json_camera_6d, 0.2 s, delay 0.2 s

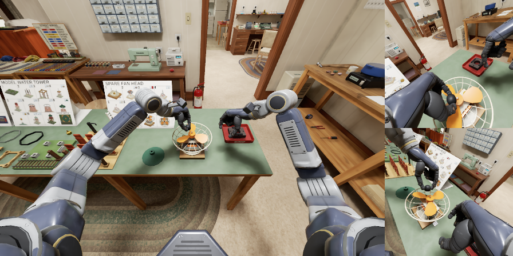R 148 11 570, -27 78 56, -49 -61 62, 32, tips 15 14 124, 15 79 125, 6 43 74, -10 40 66, -22 39 59. L -22 -9 605, 32 75 57, -36 66 -66, 11, tips 15 -27 124, 15 -62 125, 7 -45 63, -10 -43 57, -22 -42 51. Base. Head 0 45. Camera 609, -1 -71 -71
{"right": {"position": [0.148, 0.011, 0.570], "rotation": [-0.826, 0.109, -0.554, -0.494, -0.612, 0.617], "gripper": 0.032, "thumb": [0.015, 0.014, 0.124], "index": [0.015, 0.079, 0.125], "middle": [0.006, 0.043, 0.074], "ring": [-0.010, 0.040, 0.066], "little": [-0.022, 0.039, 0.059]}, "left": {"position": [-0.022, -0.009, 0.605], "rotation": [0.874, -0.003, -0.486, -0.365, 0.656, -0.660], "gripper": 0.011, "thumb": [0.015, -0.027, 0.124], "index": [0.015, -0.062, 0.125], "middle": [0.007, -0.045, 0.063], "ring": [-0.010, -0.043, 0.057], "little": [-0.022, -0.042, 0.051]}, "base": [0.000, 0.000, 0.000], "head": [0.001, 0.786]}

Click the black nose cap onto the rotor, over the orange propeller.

{"right": {"position": [0.202, 0.032, 0.531], "rotation": [-0.935, -0.040, -0.352, -0.232, -0.682, 0.694], "gripper": 0.032, "thumb": [0.015, 0.014, 0.124], "index": [0.015, 0.079, 0.125], "middle": [0.006, 0.043, 0.075], "ring": [-0.010, 0.040, 0.066], "little": [-0.021, 0.040, 0.059]}, "left": {"position": [-0.005, 0.003, 0.619], "rotation": [0.874, -0.003, -0.486, -0.364, 0.657, -0.660], "gripper": 0.000, "thumb": [0.016, -0.035, 0.123], "index": [0.016, -0.055, 0.123], "middle": [0.007, -0.045, 0.064], "ring": [-0.010, -0.043, 0.057], "little": [-0.021, -0.042, 0.052]}, "base": [0.000, 0.000, 0.000], "head": [-0.001, 0.786]}
